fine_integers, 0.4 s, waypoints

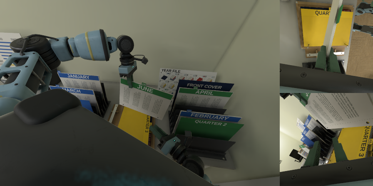R 335 94 204, 35 93 -8, 70 -32 -64, 30. L 441 293 321, -12 -16 -98, -97 -18 15, 5. Base. Head 30 45. Camera 102 41 681, 61 35 -71, 50 -87 0
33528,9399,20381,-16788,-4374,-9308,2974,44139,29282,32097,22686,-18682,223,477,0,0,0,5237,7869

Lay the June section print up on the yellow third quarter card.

36244,9497,26558,-17466,-8780,-9817,2974,43650,32654,34933,19972,-23012,-1925,0,5,-1,2,5240,7864
